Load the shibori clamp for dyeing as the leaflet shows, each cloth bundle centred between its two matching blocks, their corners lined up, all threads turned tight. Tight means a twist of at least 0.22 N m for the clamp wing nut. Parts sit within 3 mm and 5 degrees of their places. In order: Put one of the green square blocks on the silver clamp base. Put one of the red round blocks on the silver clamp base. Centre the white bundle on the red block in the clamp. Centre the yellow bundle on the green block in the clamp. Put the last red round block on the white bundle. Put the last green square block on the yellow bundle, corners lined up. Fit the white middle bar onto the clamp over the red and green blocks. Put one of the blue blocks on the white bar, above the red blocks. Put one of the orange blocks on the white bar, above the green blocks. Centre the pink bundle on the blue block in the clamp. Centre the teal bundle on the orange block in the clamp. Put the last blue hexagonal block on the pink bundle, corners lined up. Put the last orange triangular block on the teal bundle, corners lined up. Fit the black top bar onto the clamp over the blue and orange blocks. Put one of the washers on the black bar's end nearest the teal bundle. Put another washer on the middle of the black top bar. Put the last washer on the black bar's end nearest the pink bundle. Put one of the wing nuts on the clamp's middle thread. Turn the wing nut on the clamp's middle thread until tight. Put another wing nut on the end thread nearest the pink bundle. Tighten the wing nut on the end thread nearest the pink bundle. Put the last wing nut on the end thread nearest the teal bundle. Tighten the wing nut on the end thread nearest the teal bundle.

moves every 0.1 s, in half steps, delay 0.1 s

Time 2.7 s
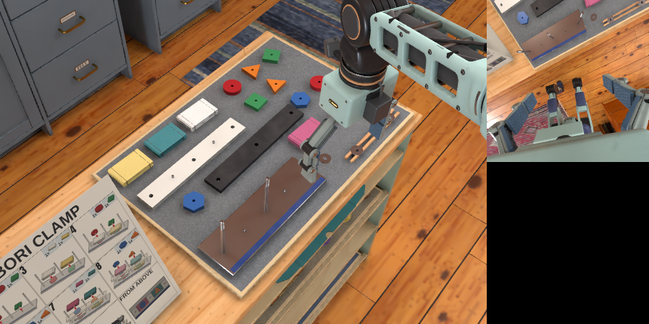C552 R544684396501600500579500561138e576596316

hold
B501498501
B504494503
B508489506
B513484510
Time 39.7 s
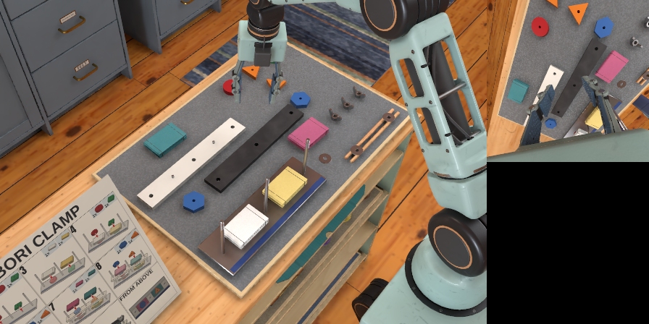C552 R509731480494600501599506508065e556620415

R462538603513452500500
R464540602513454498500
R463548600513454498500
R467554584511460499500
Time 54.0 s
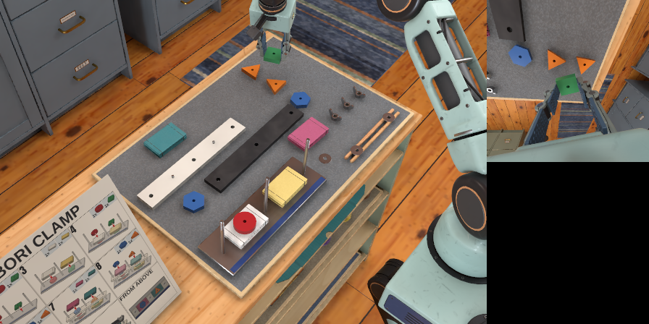C552 R523741525508597524405500531041e573639448

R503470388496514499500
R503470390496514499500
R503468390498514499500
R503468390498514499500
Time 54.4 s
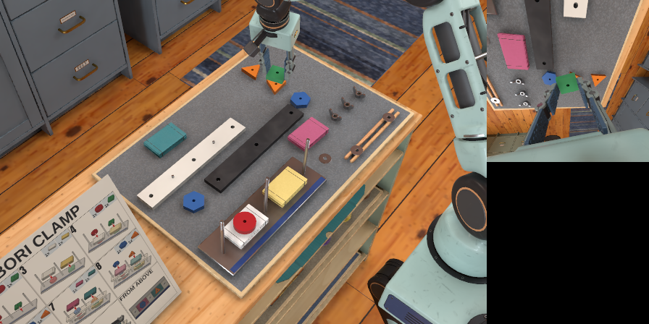C552 R524734501510597522408500540042e575623435

R503468390496514499500
R502470392496514499500
R500470392498512499500
R501468390498512499500
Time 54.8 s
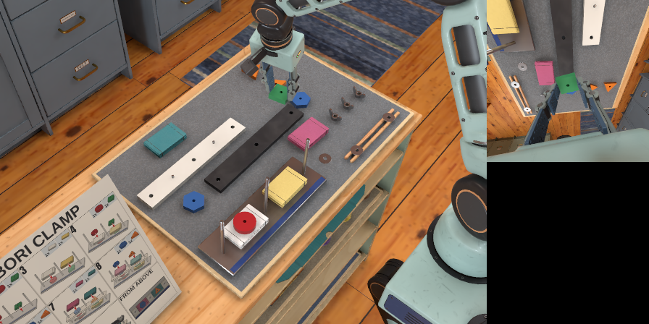C552 R525727478512597521413500549041e577611421

R501468390499514498500
R502470392497514497500
R501476390498514499500
R501488390498514499500
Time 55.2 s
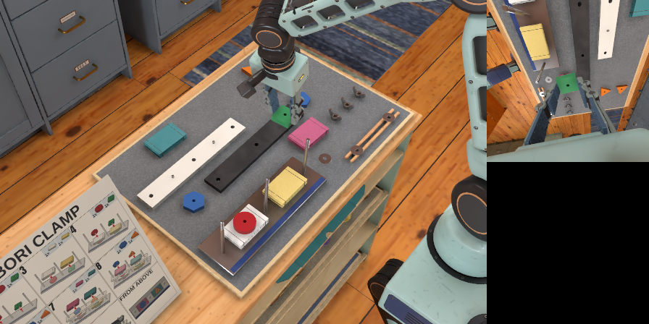C552 R525720454514597520418500558041e580603406

R501522402498512499500
R501560423498510499500
R501588452
R498596479498502499500
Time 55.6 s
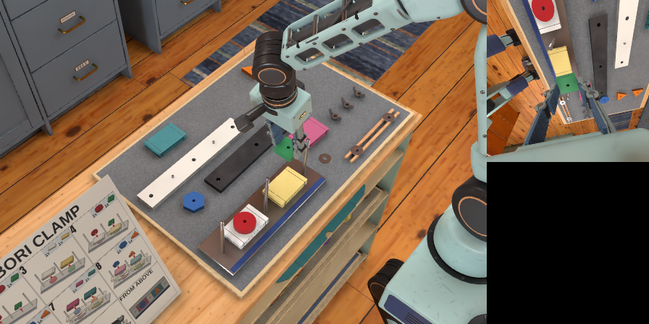C552 R526725434516597519424500565041e579601399

R500588494
R498568499
R500538500
hold
